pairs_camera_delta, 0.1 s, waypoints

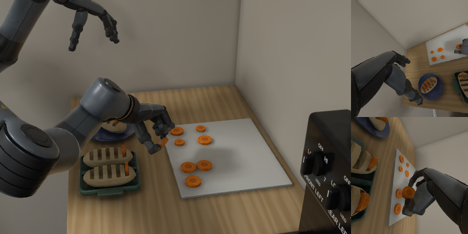R -29 67 1176, 51 81 27, 39 -50 77, 21, tips 17 20 108, 26 71 109, 6 44 67, -13 41 60. L -213 -196 1245, 0 87 50, -83 28 -48, 96, tips 17 13 122, 29 -106 123, 6 -107 125, -18 -107 121. Base. Camera 1637, 0 -87 -50

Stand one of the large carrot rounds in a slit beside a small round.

R: position x=-22 y=-6 z=+5 rotation rx=-2.5 ry=-1.0 rz=-9.2 grip=-3 thumb thumb_x=+1 thumb_y=+2 thumb_z=+0 index index_x=+0 index_y=-3 index_z=-1 middle middle_x=+0 middle_y=+0 middle_z=+0 ring ring_x=+0 ring_y=+0 ring_z=+0 | L: position x=+0 y=+0 z=+0
